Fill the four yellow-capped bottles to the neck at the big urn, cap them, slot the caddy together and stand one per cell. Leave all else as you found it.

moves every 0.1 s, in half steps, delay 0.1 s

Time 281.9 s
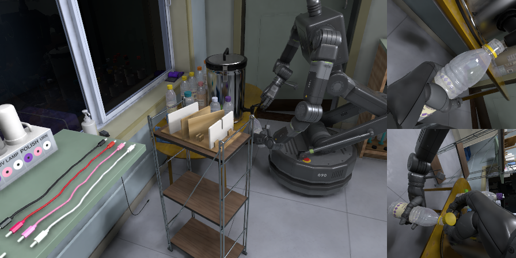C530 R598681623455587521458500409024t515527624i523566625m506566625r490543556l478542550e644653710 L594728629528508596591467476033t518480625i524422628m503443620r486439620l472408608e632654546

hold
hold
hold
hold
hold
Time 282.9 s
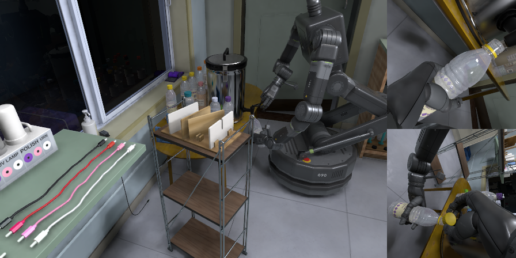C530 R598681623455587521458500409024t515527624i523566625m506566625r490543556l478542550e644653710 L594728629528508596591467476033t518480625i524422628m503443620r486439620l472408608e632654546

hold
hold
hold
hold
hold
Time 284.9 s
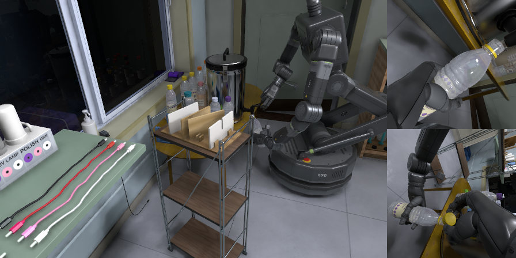C530 R598681623455587521458500409024t515527624i523566625m506566625r490543556l478542550e644653710 L594728629528507596591467476033t518480625i524422628m503443620r486439620l472408608e632654546

hold
hold
hold
hold
hold
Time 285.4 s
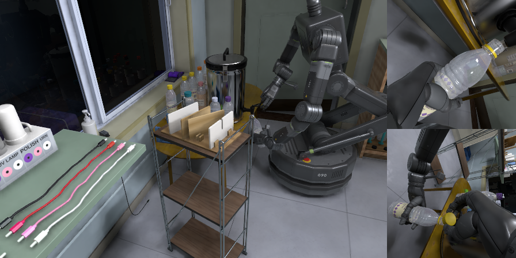C530 R598681623455587521458500409024t515527624i523566625m506566625r490543556l478542550e644653710 L594728629528507596591467476033t518480625i524422628m503443620r486439620l472408608e632654546

hold
hold
hold
hold
hold
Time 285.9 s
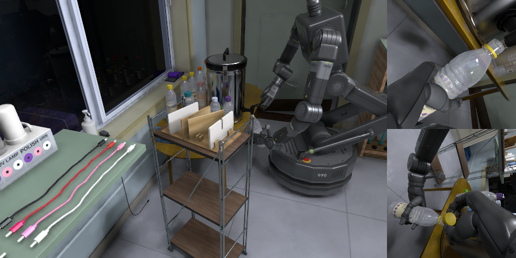C530 R598681623455587521458500409024t515527624i523566625m506566625r490543556l478542550e644653710 L594728629528507596591467476033t518480625i524422628m503443620r486439620l472408608e632654546

hold
hold
hold
hold
hold
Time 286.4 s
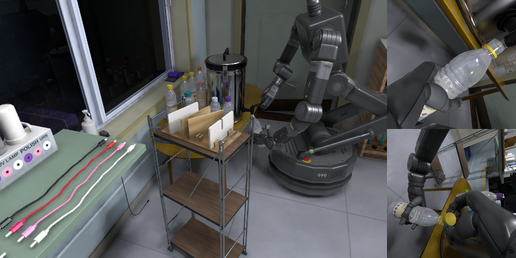C530 R598681623455587521458500409024t515527624i523566625m506566625r490543556l478542550e644653710 L594728629528507596591467476033t518480625i524422628m503443620r486439620l472408608e632654546

hold
hold
hold
hold
hold
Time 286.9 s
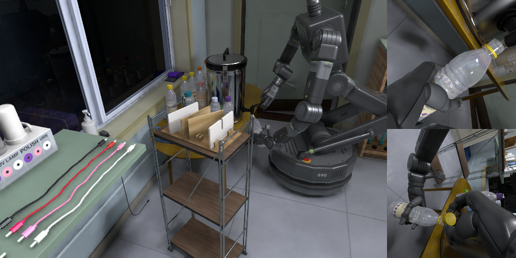C530 R598681623455587521458500409024t515527624i523566625m506566625r490543556l478542550e644653710 L594728629528507596591467476033t518480625i524422628m503443620r486439620l472408608e632654546

hold
hold
hold
hold
hold
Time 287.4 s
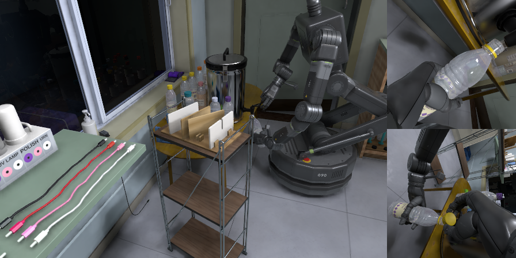C530 R598681623455587521458500409024t515527624i523566625m506566625r490543556l478542550e644653710 L594728629528507596591467476033t518480625i524422628m503443620r486439620l472408608e632654546

hold
hold
hold
hold
hold
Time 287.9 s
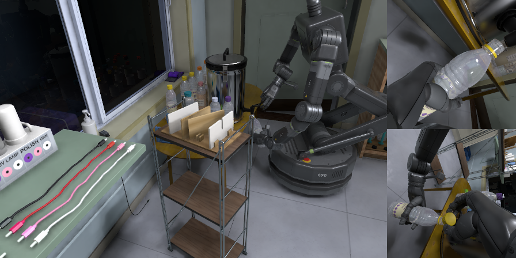C530 R598681623455587521458500409024t515527624i523566625m506566625r490543556l478542550e644653710 L594728629528507596591467476033t518480625i524422628m503443620r486439620l472408608e632654546

hold
hold
hold
hold
hold
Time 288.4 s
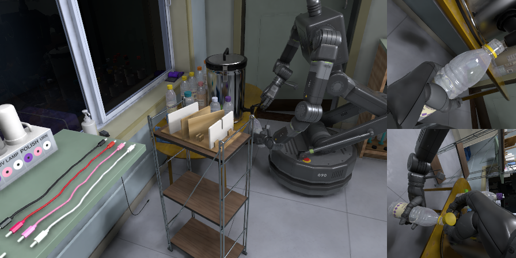C530 R598681623455587521458500409024t515527624i523566625m506566625r490543556l478542550e644653710 L594728629528507596591467476033t518480625i524422628m503443620r486439620l472408608e632654546

hold
hold
hold
hold
hold
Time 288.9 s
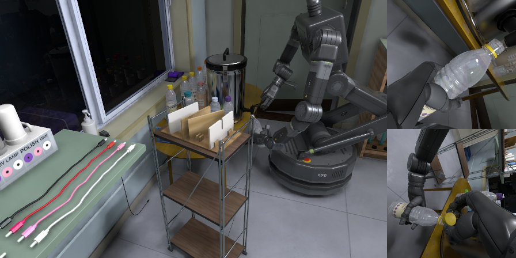C530 R598681623455587521458500409024t515527624i523566625m506566625r490543556l478542550e644653710 L594728629528507596591467476033t518480625i524422628m503443620r486439620l472408608e632654546

hold
hold
hold
hold
hold
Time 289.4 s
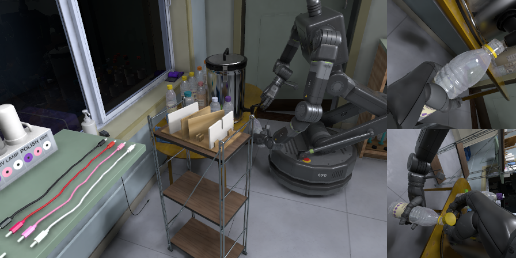C530 R598681623455587521458500409024t515527624i523566625m506566625r490543556l478542550e644653710 L594728629528507596591467476033t518480625i524422628m503443620r486439620l472408608e632654546

hold
hold
hold
hold
hold
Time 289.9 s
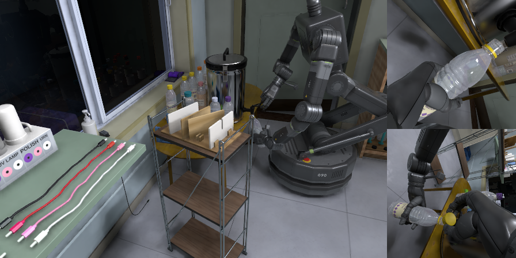C530 R598681623455587521458500409024t515527624i523566625m506566625r490543556l478542550e644653710 L594728629528507596591467476033t518480625i524422628m503443620r486439620l472408608e632654546

hold
hold
hold
hold
hold
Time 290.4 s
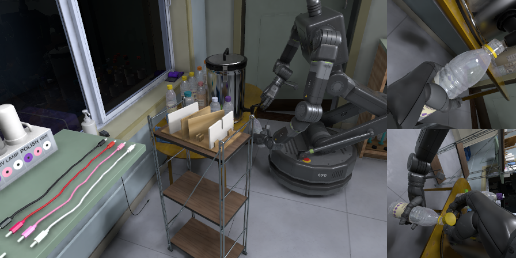C530 R598681623455587521458500409024t515527624i523566625m506566625r490543556l478542550e644653710 L594728629528507596591467476033t518480625i524422628m503443620r486439620l472408608e632654546

hold
hold
hold
hold
hold
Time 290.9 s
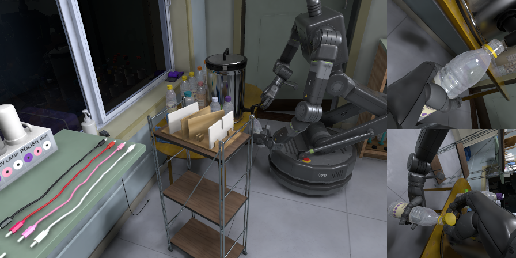C530 R598681623455587521458500409024t515527624i523566625m506566625r490543556l478542550e644653710 L594728629528507596591467476033t518480625i524422628m503443620r486439620l472408608e632654546

hold
hold
hold
hold
hold
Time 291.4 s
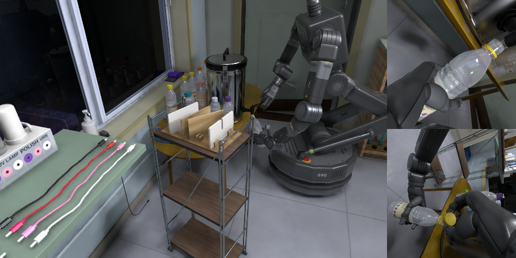C530 R598681623455587521458500409024t515527624i523566625m506566625r490543556l478542550e644653710 L594728629528507596591467476033t518480625i524422628m503443620r486439620l472408608e632654546

hold
hold
hold
hold
hold
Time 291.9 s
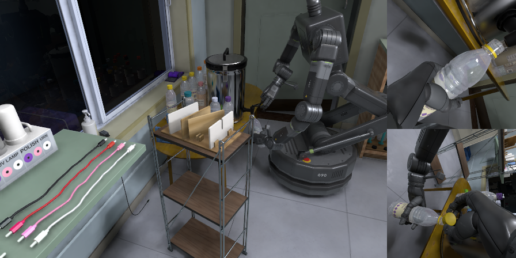C530 R598681623455587521458500409024t515527624i523566625m506566625r490543556l478542550e645653710 L594728629528507596591467476033t518480625i524422628m503443620r486439620l472408608e632654546

hold
hold
hold
hold
hold
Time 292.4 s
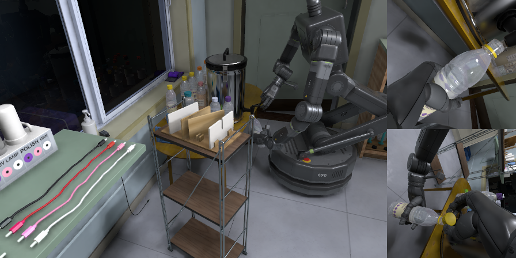C530 R598681623455587521458500409024t515527624i523566625m506566625r490543556l478542550e645653710 L594728629528507596591467476033t518480625i524422628m503443620r486439620l472408608e632654546

hold
hold
hold
Rt501516496i499490497
hold
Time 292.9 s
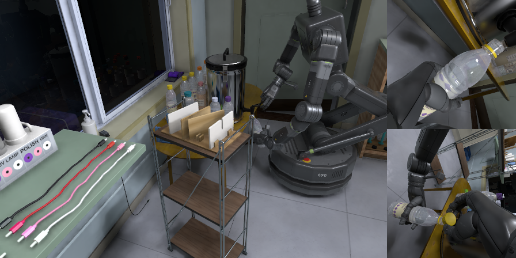C530 R598681623455587521458500409024t515527624i523566625m506566625r490543556l478542550e645653710 L594728629528507596591467476033t518480625i524422628m503443620r486439620l472408608e632654546

hold
hold
Rt501514497i499492498m500494498
Ri499493498
hold
